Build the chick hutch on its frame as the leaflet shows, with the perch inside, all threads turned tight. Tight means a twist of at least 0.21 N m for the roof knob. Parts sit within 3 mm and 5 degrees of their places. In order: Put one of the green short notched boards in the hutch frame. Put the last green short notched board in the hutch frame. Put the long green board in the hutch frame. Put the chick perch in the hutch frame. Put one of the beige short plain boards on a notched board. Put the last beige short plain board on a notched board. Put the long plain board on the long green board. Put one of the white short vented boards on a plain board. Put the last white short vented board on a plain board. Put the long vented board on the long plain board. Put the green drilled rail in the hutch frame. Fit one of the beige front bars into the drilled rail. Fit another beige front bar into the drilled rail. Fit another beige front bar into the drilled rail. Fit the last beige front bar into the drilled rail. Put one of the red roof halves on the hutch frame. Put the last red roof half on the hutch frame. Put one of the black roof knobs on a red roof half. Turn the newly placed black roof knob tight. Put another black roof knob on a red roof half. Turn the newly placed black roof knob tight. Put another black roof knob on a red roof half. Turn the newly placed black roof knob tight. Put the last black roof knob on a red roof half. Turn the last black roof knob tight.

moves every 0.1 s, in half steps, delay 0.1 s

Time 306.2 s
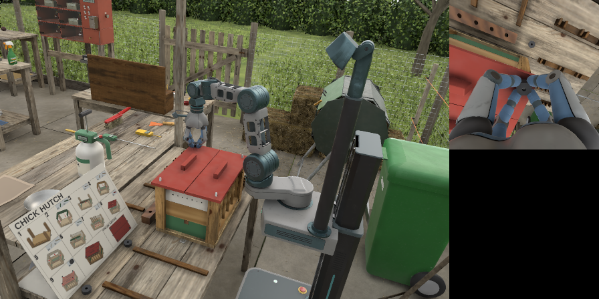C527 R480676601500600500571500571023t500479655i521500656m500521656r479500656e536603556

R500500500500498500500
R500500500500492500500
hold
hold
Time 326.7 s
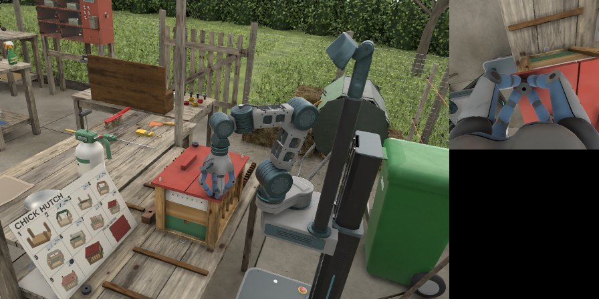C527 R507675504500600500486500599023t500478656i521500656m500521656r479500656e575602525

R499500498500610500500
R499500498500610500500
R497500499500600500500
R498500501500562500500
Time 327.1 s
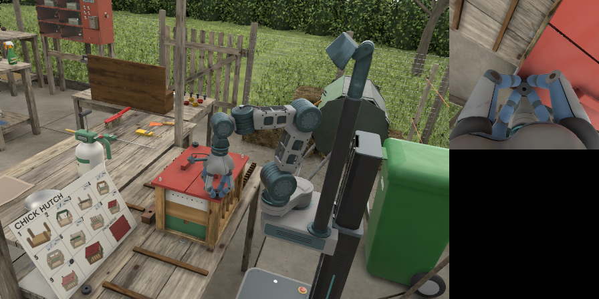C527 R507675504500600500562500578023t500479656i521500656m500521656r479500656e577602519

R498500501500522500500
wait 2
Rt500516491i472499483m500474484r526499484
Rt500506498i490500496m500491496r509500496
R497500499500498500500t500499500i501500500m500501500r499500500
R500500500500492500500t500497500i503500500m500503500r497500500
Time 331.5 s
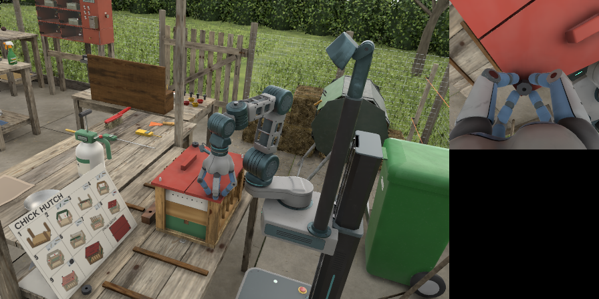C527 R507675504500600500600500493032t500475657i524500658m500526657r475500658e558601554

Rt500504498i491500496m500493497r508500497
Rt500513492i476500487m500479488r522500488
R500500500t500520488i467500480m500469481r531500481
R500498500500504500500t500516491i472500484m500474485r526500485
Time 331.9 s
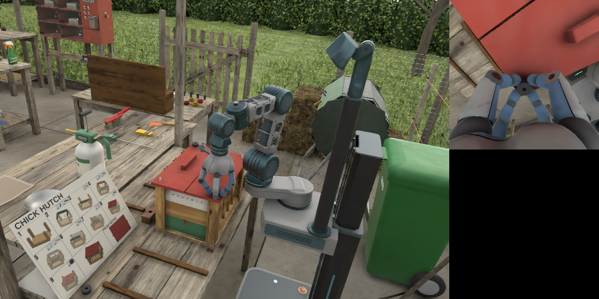C527 R507675504500600500600500493025t500478657i522500658m500522657r478500658e558601554

R500498500500522500500t500516492i472500484m500474485r527500485
R500498500500546500500
R500498500500574500500
R500498500501596502500t500518491i470500482m500472483r529500483e519502483
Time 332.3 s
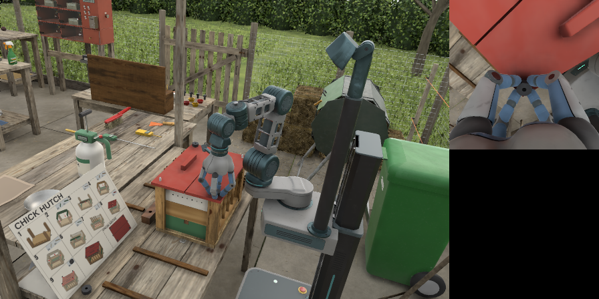C527 R507675504501600500597499476024t500479656i521500657m500522657r479500657e558601553

R500498500501606502500t500520489i467500479m500468480r532500480
R500498500500608500500t500522487i463500475m500465476r535500476
R500498500500608500500t500523486i462500474m500464475r537500475
R499498498500610500500
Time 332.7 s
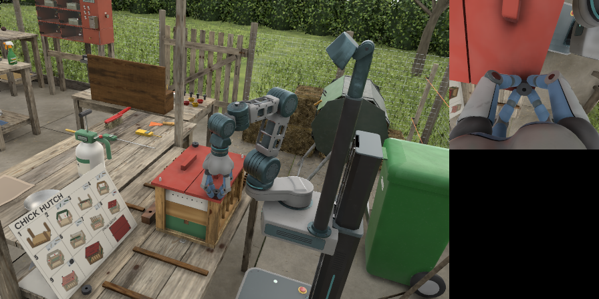C527 R507675504500600500554500416023t500479656i521500657m500521657r479500657e562602550

R499498498500610500500t500523487
R499498498500608500500
R499498498501608502500
R499498498502608499500
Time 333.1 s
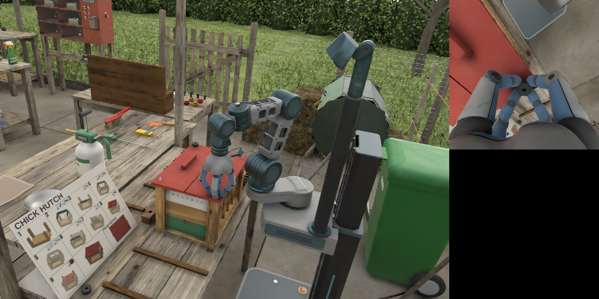C527 R507675504500600499475500403023t500479656i521500657m500521657r479500657e565602546

R498498501500608500500
R498498501500608500500e520502467
R498498501500608500500
R498498501502608499500
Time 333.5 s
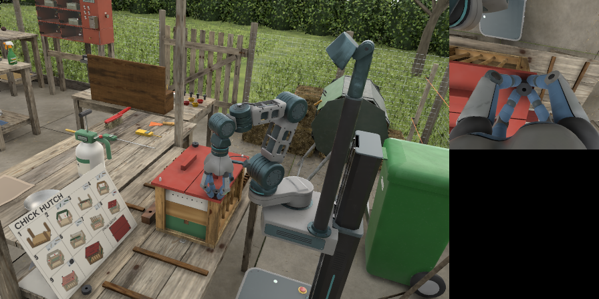C527 R507675504500600500412500452023t500479656i521500657m500521657r479500657e569603540

R500498500500608500500
R500498500500608500500
R500498500500608500500
R500498500502608499500
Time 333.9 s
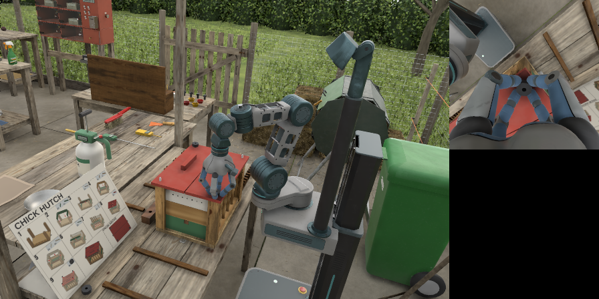C527 R507676504500600500405500531023t500479656i521500657m500521657r479500657e573603533

R500498500500608500500
R500498500500608500500
R500498500500608500500
R500498500500608500500
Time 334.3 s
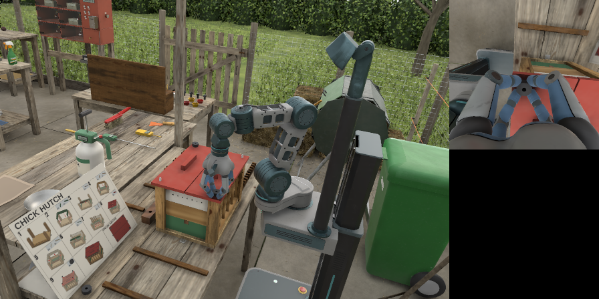C527 R507676504500600500457500590023t500479656i521500657m500521657r479500657e575602526

R500498500500608500500
R500498500500608500500
R500498500500608500500
R500498500500600500500
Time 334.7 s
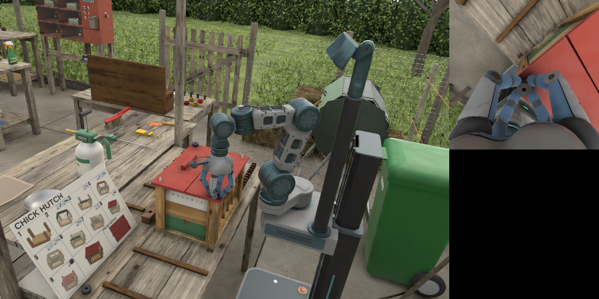C527 R507676504500600500536500593023t500479656i521500657m500521657r479500657e576602521

R500498500500564500500
hold
hold
hold
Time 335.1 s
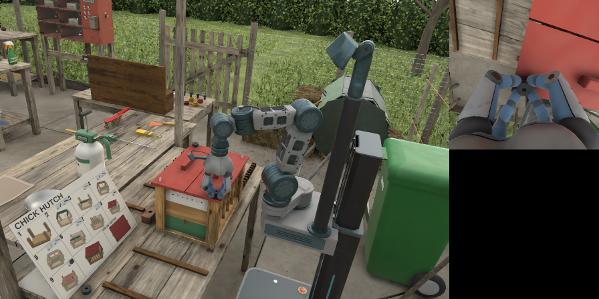C527 R507676504500600500576500565023t500479656i521500657m500521657r479500657e577601518

R500498500500500500500
Rt500517491i470500482m500471482r529500482
Rt500506497i489500495m500490495r511500495
R500498500500498500500t500499500i501500500m500501500r499500500
R500498500500496500500t500497500i503500500m500503500r497500500
R500498500500492500500t500495500i505500500m500504500r495500500
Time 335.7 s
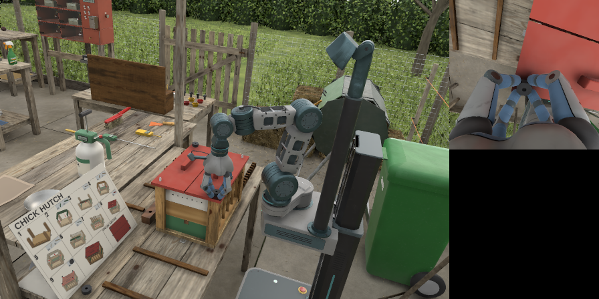C527 R507675504500600500575500566027t500477656i523500658m500523657r477500657e577601518

R500500500500476500500t500490501i511500500m500510500r490500500
R500500500500454500500t500492501
R500500500500426500500i506500500m500506500r494500500
R501500502500404500500m500502500r498500500
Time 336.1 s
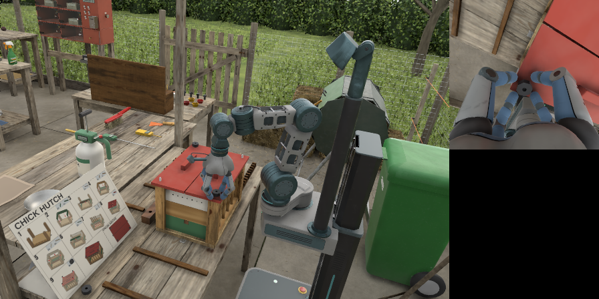C527 R507675504500600500556500583045t500468657i533500658m500532657r468500658e577601519

R501500502500394500500
R500500500499392498500
R500500500499392498500
R500500500500392500500
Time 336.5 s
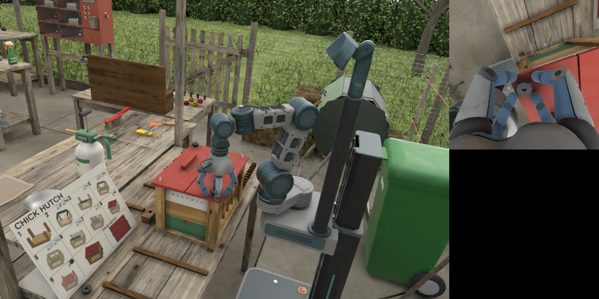C527 R507675504500600500480500598047t500468657i533500658m500533657r467500657e575602524

R500500500498392501500
R500500500499394498500
R499500503499394498500
R500500500500392500500
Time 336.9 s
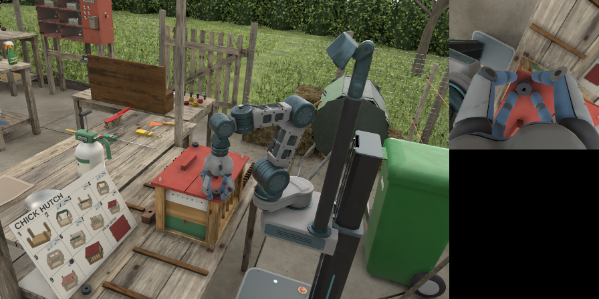C527 R507675504500600500415500553047t500468657i533500658m500533657r467500657e573602530

R500500500500392500500
R500500500500392500500
R500500500500394500500
R501498502500394500500
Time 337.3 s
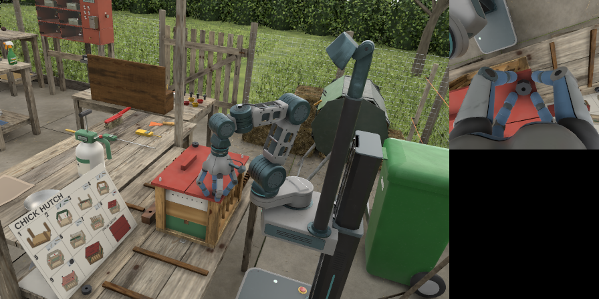C527 R507676504500600500403500475047t500468657i533500658m500533657r467500657e570603537

R500498500499392498500
R500500500499392498500
R500502500500394500500
R500500500500394500500
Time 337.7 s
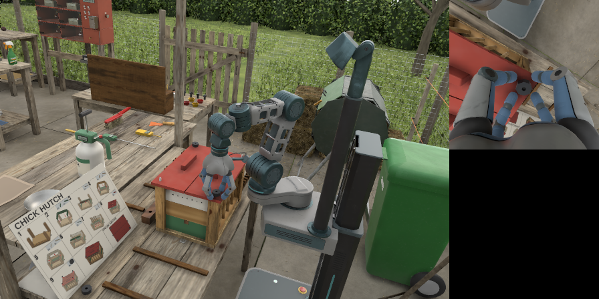C527 R507675504500600500452500412047t500468657i533500658m500533657r467500657e567602543

R498498501500392500500e486498517
R498500501500392500500
R500500500500394500500
R501500502500394500500
